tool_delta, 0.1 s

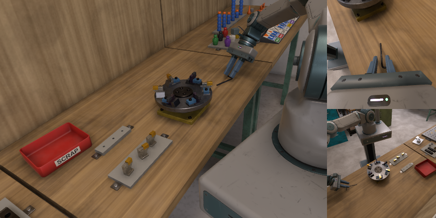R 222 493 969, -54 77 -34, -53 0 85, 22. Base. Camera 525, -5 55 83, 100 10 0

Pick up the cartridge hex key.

R497500505 B500500500
